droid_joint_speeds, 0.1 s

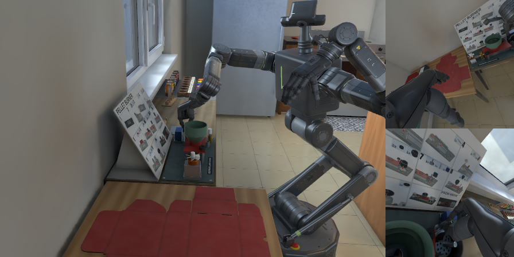R joints 107 -1 -109 70 72 -94 121, 586 -8 100, 1 -1 -100, 64 -77 2, 0, tips 15 36 124, 16 58 125, 7 45 63, -10 42 56, -22 42 51. L joints -39 84 97 121 96 -101 26, 328 429 333, 0 0 -100, -100 0 0, 96, tips 15 12 123, 21 -106 124, 4 -106 125, -13 -107 122, -28 -104 102. Torso joints 200. Base. Camera 962 1341 630, -27 -89 -36, -96 28 2

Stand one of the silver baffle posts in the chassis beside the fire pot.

[-0.03, -0.01, -0.01, 0.00, -0.02, 0.01, 0.02, 1.00, 0.000, 0.000, 0.000, 0.000, 0.000, 0.000, 0.000, 0.000, 0.000, 0.000, 0.000, 0.000, 0.000, 0.000, 0.000, 0.00, 0.00, 0.00, 0.00, 0.00, 0.00, 0.00, 0.00, 0.000, 0.000, 0.000, 0.000, 0.000, 0.000, 0.000, 0.000, 0.000, 0.000, 0.000, 0.000, 0.000, 0.000, 0.000, 0.000, 0.000, 0.000, 0.00]
